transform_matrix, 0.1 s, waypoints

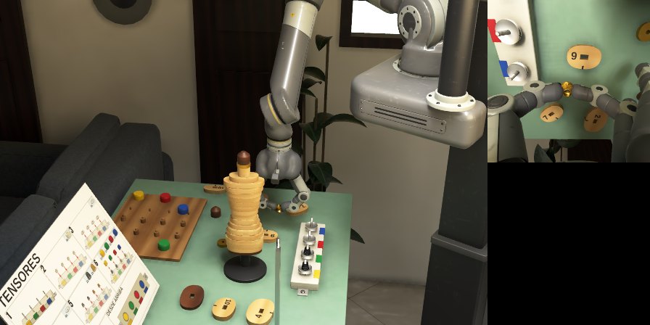R 375 104 74, 1 0 -100, 89 46 1, 9, tips 0 -19 158, 30 101 174, 0 13 160, -30 100 174. Base. Camera -520 1336 981, 56 -69 -45, -78 -63 -1
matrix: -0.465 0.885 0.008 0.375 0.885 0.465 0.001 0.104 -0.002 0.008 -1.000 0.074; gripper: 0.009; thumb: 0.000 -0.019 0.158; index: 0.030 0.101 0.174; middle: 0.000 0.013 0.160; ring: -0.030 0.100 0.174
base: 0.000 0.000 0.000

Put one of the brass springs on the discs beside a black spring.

matrix: -0.461 0.887 0.006 0.289 0.887 0.461 -0.001 0.119 -0.004 0.004 -1.000 0.079; gripper: 0.000; thumb: 0.000 -0.018 0.156; middle: 0.000 0.010 0.157
base: -0.001 0.000 0.000
